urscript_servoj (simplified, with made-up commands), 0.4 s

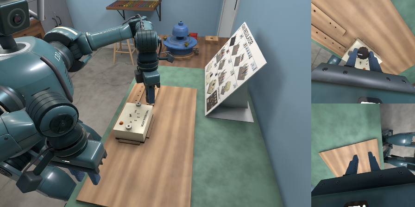R joints 135 61 -118 124 -66 89 -31, 350 -247 141, 0 0 -100, -100 2 0, 30. L joints 100 30 -83 102 101 -99 -79, 426 85 132, 0 -1 -100, 46 -89 1, 33. Torso joints 239. Base. Camera 560 -424 548, -17 74 -65, 98 20 -3
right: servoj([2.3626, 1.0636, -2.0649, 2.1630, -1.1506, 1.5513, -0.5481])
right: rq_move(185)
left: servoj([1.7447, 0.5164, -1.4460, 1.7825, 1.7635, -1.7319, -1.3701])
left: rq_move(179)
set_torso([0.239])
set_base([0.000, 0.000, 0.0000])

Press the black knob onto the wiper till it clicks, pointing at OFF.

left: servoj([1.7297, 0.4692, -1.3859, 1.8786, 1.7872, -1.7575, -1.6738])
left: rq_move(255)
